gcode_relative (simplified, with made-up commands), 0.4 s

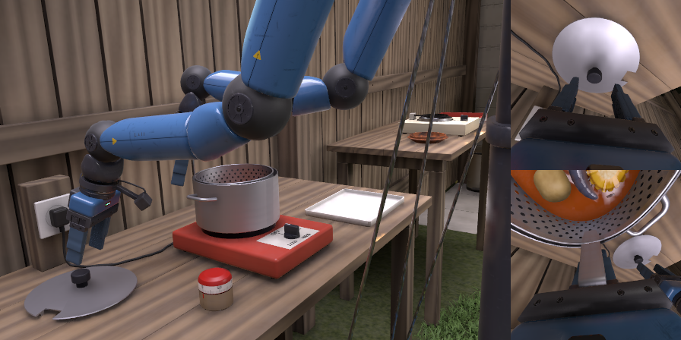R 569 -20 180, 23 16 -96, -59 81 0, 15. L 612 222 97, 33 9 -94, -26 97 1, 61. Base. Camera -75 762 423, 48 -85 -23, -88 -48 -6

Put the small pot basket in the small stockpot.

T1 G91 G1 X-0.2 Y-0.5 Z-10.7 A0.0 B0.0 C0.0 S0.0
